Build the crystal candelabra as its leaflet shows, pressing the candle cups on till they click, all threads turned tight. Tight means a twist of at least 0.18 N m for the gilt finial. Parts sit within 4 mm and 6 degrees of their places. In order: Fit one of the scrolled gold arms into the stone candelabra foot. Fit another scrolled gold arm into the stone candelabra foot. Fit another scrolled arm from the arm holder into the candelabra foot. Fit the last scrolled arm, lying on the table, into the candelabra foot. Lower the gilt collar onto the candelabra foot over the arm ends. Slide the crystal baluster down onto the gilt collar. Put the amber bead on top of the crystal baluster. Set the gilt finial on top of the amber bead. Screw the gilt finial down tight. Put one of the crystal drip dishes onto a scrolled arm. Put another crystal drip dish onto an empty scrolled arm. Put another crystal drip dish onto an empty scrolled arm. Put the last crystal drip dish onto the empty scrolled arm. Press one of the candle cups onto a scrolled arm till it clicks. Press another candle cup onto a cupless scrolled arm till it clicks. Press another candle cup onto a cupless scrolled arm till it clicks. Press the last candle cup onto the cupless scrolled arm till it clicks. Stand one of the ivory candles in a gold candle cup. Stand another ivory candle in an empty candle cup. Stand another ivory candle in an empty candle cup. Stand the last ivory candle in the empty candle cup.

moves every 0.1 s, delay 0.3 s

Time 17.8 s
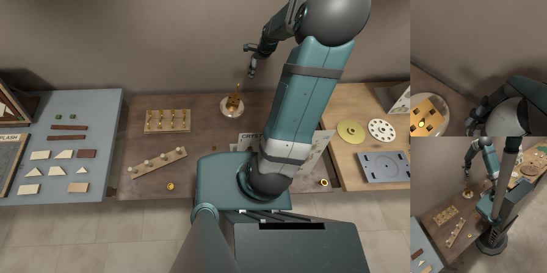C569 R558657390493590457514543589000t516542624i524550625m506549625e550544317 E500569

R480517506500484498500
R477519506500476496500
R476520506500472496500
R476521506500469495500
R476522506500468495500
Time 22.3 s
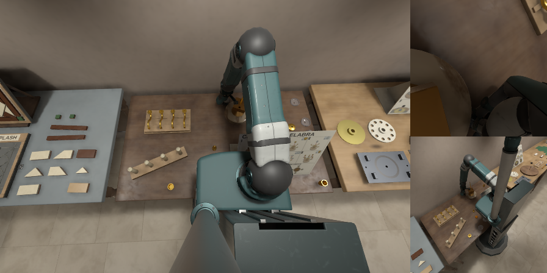C569 R537718390557577528420560499000t515553620i524551626m505538619e534579342 E500569

Rt500498500i501494498m499507505
Rt499491502i499498499m499509506
hold
Rt499492502m499508505
Ri500499500
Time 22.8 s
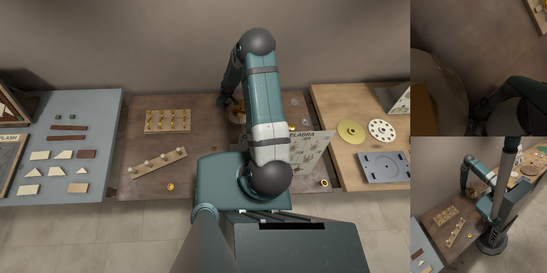C569 R537718389558577528420560499000t516551619i527549625m505540619e534579342 E500569

Rt498493502
Rt498493501i501500500
Rt497492501
hold
hold
Ri501501500
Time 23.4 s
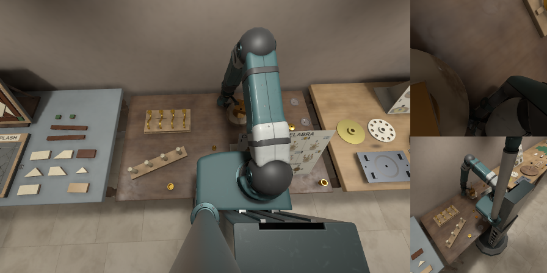C569 R538718389558577527420560498000t516549619i527549625m505539619e534579343 E500569

hold
Rt496493502m498510506
R501500499
R498500502
R494499506500499500500t496492501
R491499509i502505501m498512506
R491498510500498500500
R493491507t495492502
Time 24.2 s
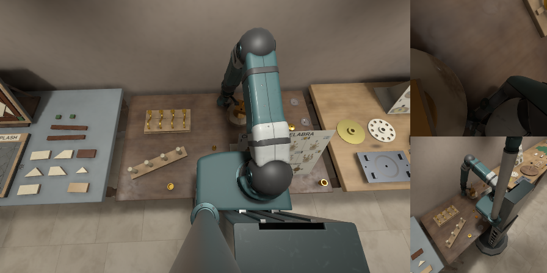C569 R538718389558577527420560498000t516548618i527548625m505539619e534579343 E500569

R496483504t495484503i502507502m498514508
R497478500500499500500t495485503
R495478496500498500500t495485503
R492484487499495499500t498493502i500502501m500503502
R489491477499492499500t500496502i499500500m501500500
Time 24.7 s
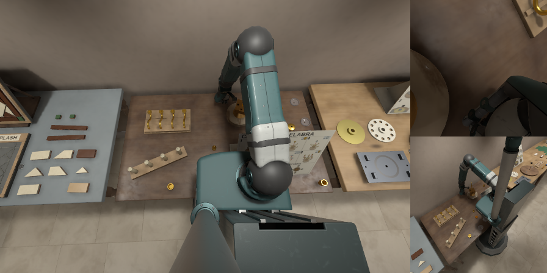C569 R534713393557577528420560496000t515543618i528551626m504544622e532578342 E500569

R489495468499488498500t501498502i498498500
R491496464498484497500t502500501i498496499m501499499
R494496461497482497500t504518494i495487495m500491494
R498496459497482497500t506534485i493481491m499483489
R504495457497482497500t506538480i493481489m499482487
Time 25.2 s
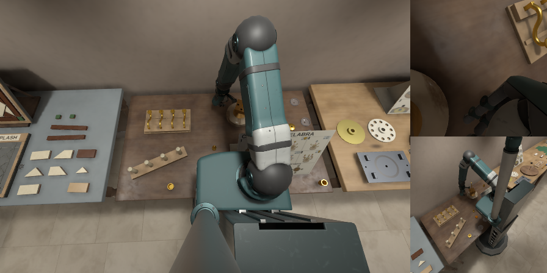C569 R529707382554577535423562483007t512530622i527553627m504551626e529569337 E500569

R512495456496483497500t505527485i496486492m499487491
R522496459496486497500t503520490i498488494m498490494
R532497465496489497500t502513493i500491496m498493496
R542498475496493498500t500507496i502494498m497497499
R550499484495496498500t499500499i502498500m497500501
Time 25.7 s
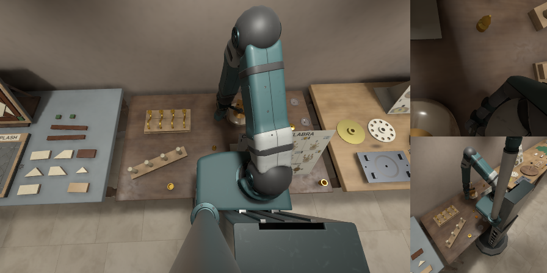C569 R530704360544576548437564456000t515543618i521547624m506545622e527560331 E500569

R555500493495497499500t498493502i500505502m497504503
R556502500495498499500t499489503i500506502m500505503
R551505505496500500500
R543507508497502500500t501507498i498496499m500496498
R530509508t504526489i495486493m500487492
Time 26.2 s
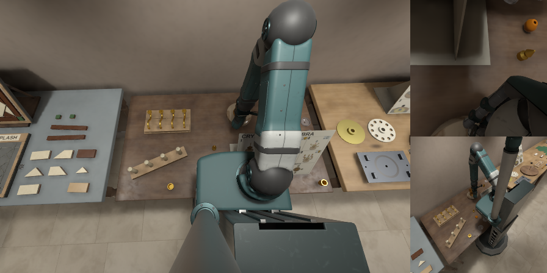C569 R554704350542578547445562445000t515540619i525548625m504547624e543557331 E500569

R518511506500502500500t506538480i493479489m499481487
R508508503500502500500t505529483i495485491m498486489
Rt502521489i496490495m497490493
Rt501514492i498492496m498493495
Rt500507496i502494498m497497499
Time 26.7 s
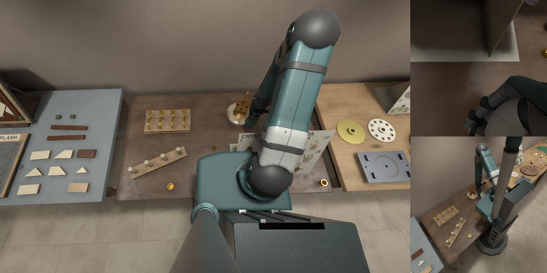C569 R571708353542580543444560443000t516543619i524546624m507545623e558562332 E500569

R500501500t500500499i505498500m497501501
R500506500t498492502i502503501m498504503
R501513501t498488503i501505502m500506503
R501519502i501503501
R500521502t501506498i499497499m500496498
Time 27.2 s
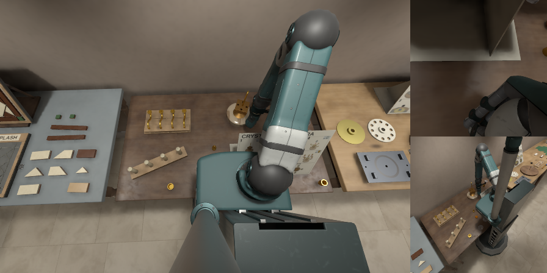C569 R571709353543580542443560444000t515543618i525549625m504546623e559563333 E500569

R497516504500499500500t504526489i496487494m499486492
R493510506500498500500t506538479i493480488m499480486
R491504508500498500500t505529483i494485491m498485489
R490501508t502522489i496492496m496490493
R491500508t501514492i498494497m498493495
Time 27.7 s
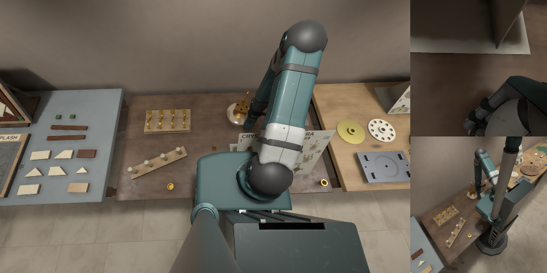C569 R571718354542580542444560443000t515541619i524546624m505546624e559571337 E500569

R489500511t500507496i499497499m497497498
R490500510t499499499i499502501m497500500
R492500509t498492502i500505502m497503502
Rt498488503i501506502m500505503
Ri501504501m500505503
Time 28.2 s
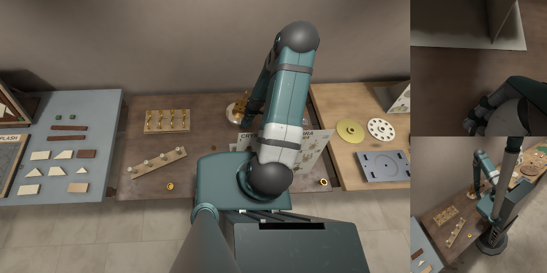C569 R567719357542580542444559442000t516544618i525546624m506547623e555573340 E500569

Rt499497501i500499500m500503502
Rt502519493i496489495m499494496
Rt505535484i493481491m498486491
Rt506536481i493482490m498484489
Rt504523488i496488494m499487492
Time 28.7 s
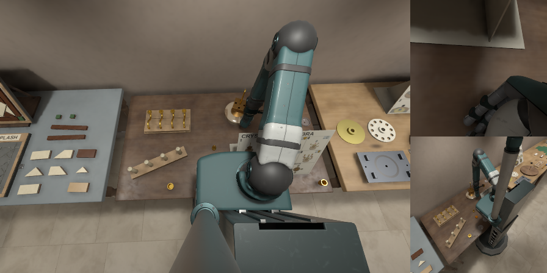C569 R566719358542580543445560442002t514533621i526552626m505548624e555573340 E500569

R500500502t502516491i498491495m498491494
Rt501509495i499494497m497495497
Rt499504497i500496499m497497499
R502499499t498499499i499503501m498502500
R503496500t498487503i501513503m501512503
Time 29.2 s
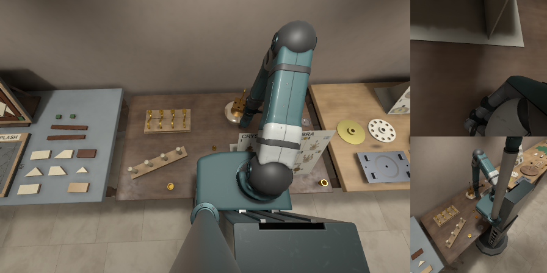C569 R566719358542580543445560442000t516544619i523547624m507546623e555573339 E500569

R502490499500501500500t498478504i501523503m500521504
R502483497t499479504i503523503m499521503
R500478495500501500500i501517500m501515501
R496477492t501495502i499507499m502507500
R485478487i498502499m502502500
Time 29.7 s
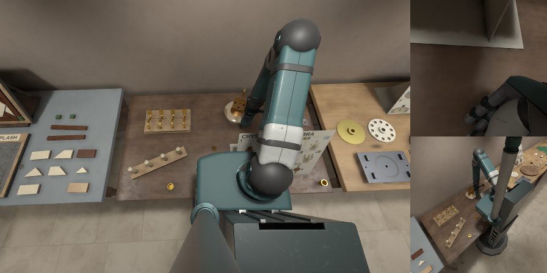C569 R567716357542580543444560443015t513531621i526560628m504561626e556571338 E500569

R473481483500502500500t501501501i499500499m501500499
R461481482500506500500i499499499
R454481483500511500500
R450481486500513500500t501501501m501499500
R447482491500513500500
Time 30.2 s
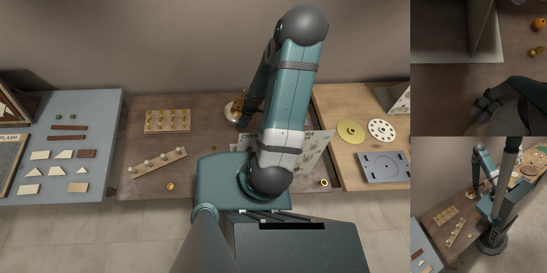C569 R559705351543580542443560445033t514522623i525571627m506571626e550560332 E500569

R445484497500514500500t501501501i499499499
R445488501500514500500
R444491506500515500500
R443495510499517500500
R445499512500519500500
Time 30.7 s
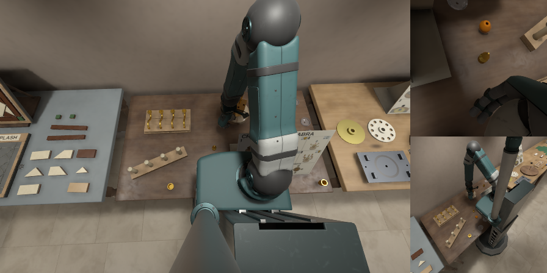C569 R532695346552580531431560460031t515523624i524569626m507570626e530551324 E500569

R446502514500520500500
R448504513500520500500
R451506512500519500500
R452507509501519500500
R452507507501519500500
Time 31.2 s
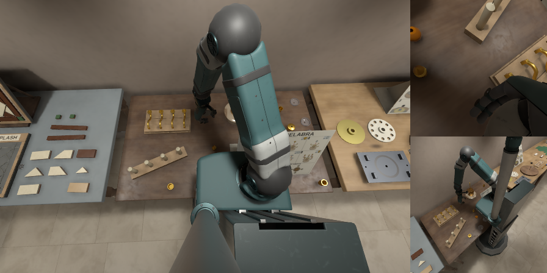C569 R503693351559580512422560484030t515524624i523569625m507570626e513553320 E500569

R452506503501515500500
R454506500501510500500
R464506498
R476506498
R488505498500499500500
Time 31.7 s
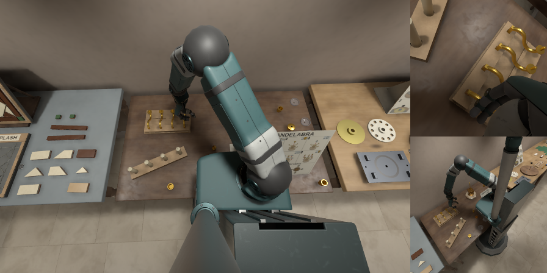C569 R477697354560580493421560509030t515524624i523569625m507570626e500563321 E500569

R496502499
hold
hold
hold
hold
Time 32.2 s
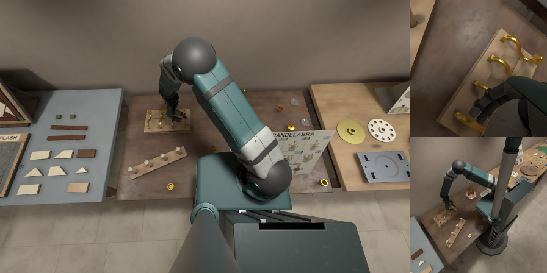C569 R468699353560580492421561510030t515524624i523569625m507570626e493568320 E500569

R500508500
R501516501
R501520501
R500520500
R500516500
R500511500
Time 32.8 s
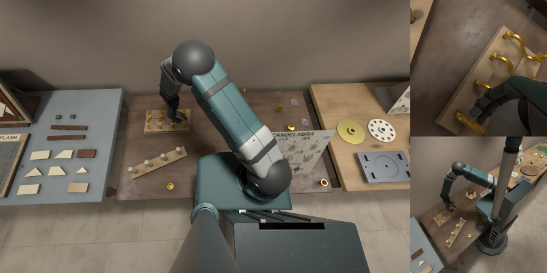C569 R468703353560580492421561510030t515524624i523569625m507570626e493570321 E500569

hold
R500501500
hold
hold
R500501500t500505500i500496500m500494499
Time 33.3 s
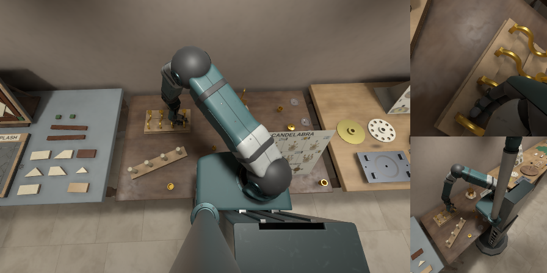C569 R468710353560580492421560510030t515524624i523569625m507570626e491576323 E500569

R500503500
Rm500494500
Rt500504500i500496500m500495500
Rt500504500i500496500m500495500
Rt500504500i500496500m500495500
Rt500504500i500496500m500495500
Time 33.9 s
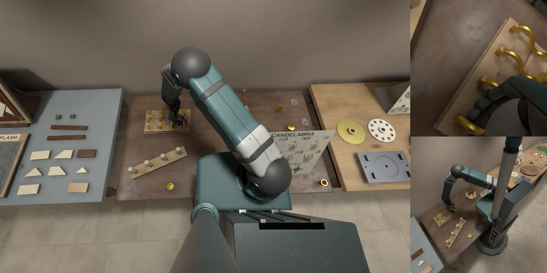C569 R468710353560580492421560510021t515528624i523565625m507564625e491576323 E500569

Rt500504500i500496500m500495500
Rt500502500i500496500m500499500
Rt500499500i500496500
Ri500496500
Rt500505499i500499500m500497499
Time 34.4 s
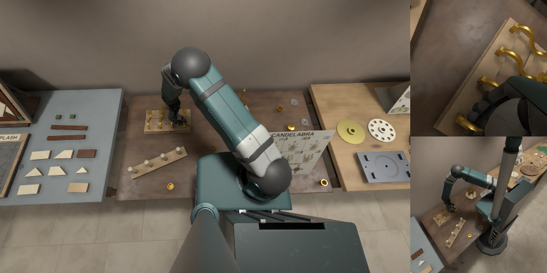C569 R468710353560580492421560510010t515533625i523559625m507557626e491576323 E500569

Rt501513496i499497498m499494497
Rt502520494i499494497m499491496
Rt502520493i499492496m499490495
Rt502518494
R500498500i498492497
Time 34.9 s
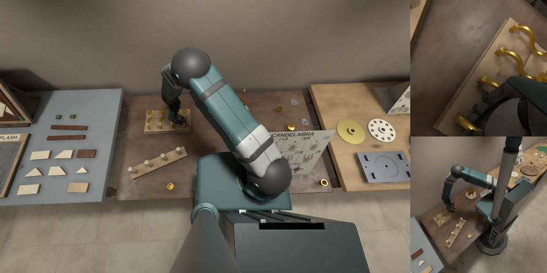C569 R468710353560580492421560510008t515534624i523557625m506557625e491576323 E500569

R500497500
R500495500
R500494500
hold
R500498500
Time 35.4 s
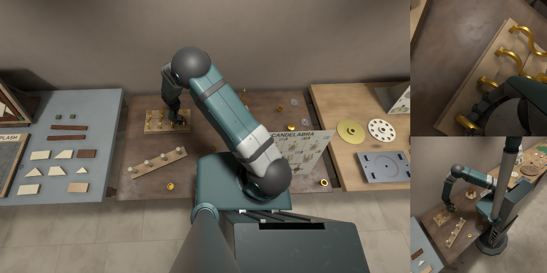C569 R468710353560580492421560510007t515535624i523557625m507557625e491576323 E500569

hold
hold
R500498500
R500496501
R501495501
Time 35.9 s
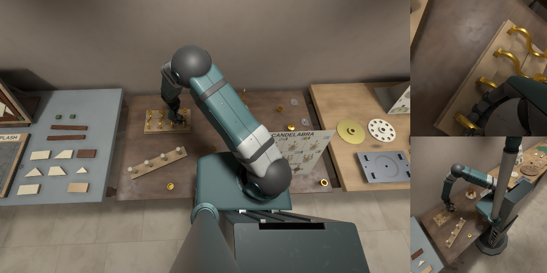C569 R468708353560580492421560510007t515535624i523557625m507557625e491575322 E500569

R501494501
R501490501
R502485501501501500500
R511486505501504500500
R521489510500506500500
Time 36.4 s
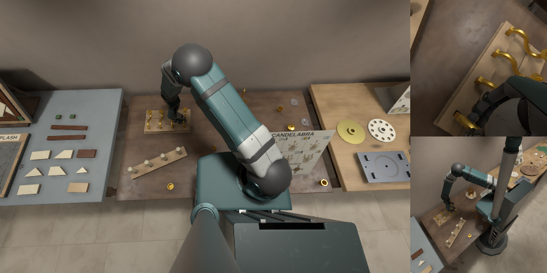C569 R468706354560580492421560510006t515535624i523557625m507557625e492573322 E500569

R530487515500508500500
R537482518500510500500
R540477520500511500500
R541476521500511500500
R542476522500510500500
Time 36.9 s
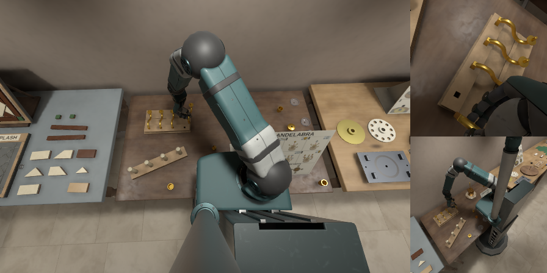C569 R476700357559580487422560517006t515535624i523557625m507557625e498567323 E500569

R542478523500508500500
R542480523500505500500
R543482522
R544485521
R546487521
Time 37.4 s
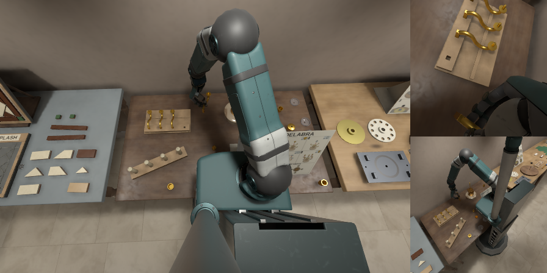C569 R500687369555580476427560532006t515535624i523557625m507557625e514558326 E500569

R547490519501499500500
R548493517
R549496515
R549498512
R545501508
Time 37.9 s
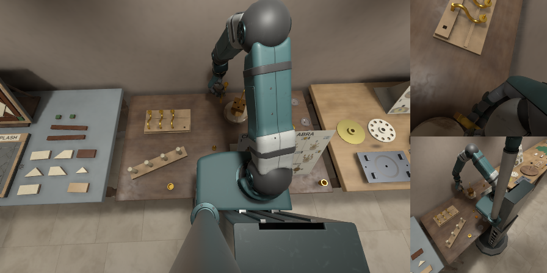C569 R525680380555580477427560533006t515535624i523557625m507557625e528555327 E500569

R539503504501501500500
R529506501501502500500
R518507499500502500500
R508504500
hold
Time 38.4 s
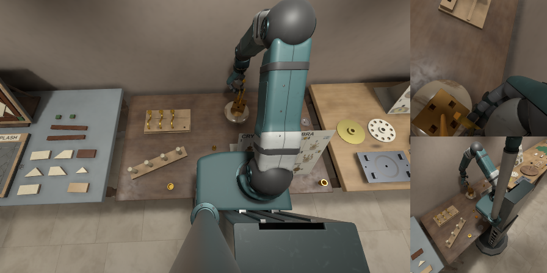C569 R547680385555580477427560533006t515535624i523557625m507557625e541556330 E500569

R500500500
hold
R500500500501500500500
R499501500
R498503501502499500500
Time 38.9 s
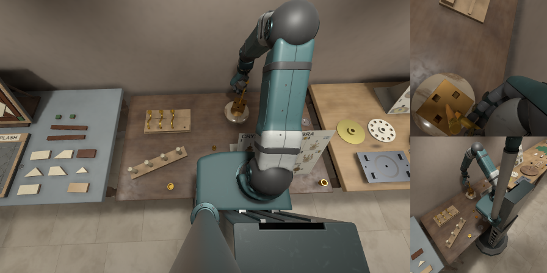C569 R552682384555580476428560535006t515535624i523557625m507557625e544557331 E500569

R499504501
R500504500
R500503500
R500503500
hold
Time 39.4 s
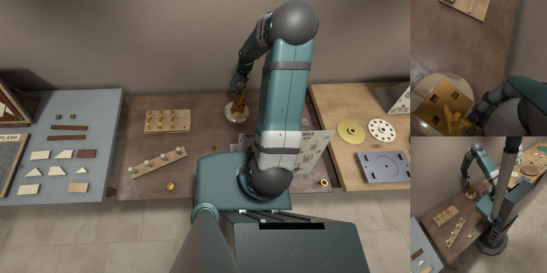C569 R551683385555581478427559535006t515535624i523557625m507557625e544558331 E500569

hold
hold
R501501499t501516494m499490495
R501502499500501500500
R502502500
R502502500
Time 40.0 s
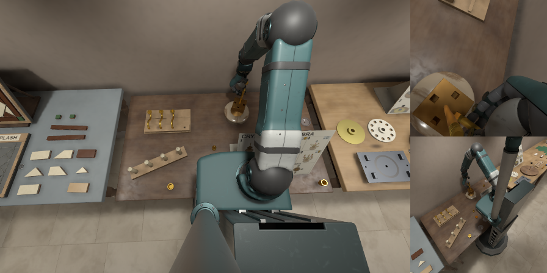C569 R551684385555581478427559535006t515535624i523557625m507557625e544558331 E500569

R501503500
R500503500
R500502500
hold
hold
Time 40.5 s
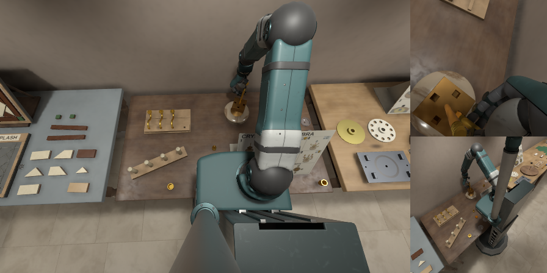C569 R552686385555581478428559536007t515535624i523557625m506557625e544559332 E500569

R501502499
R501504500500499500500
R500505500
R500505500
R500504500
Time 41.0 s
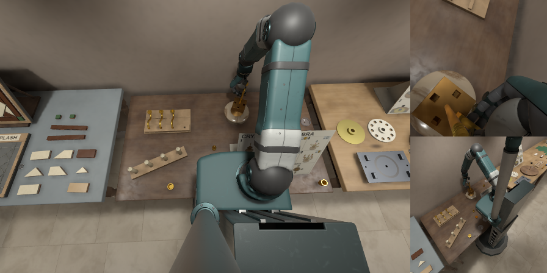C569 R552687385555581478428559536007t515535624i523557625m506557625e544560332 E500569

R501504500
hold
hold
hold
R500500500t501508498i500496499m500495498
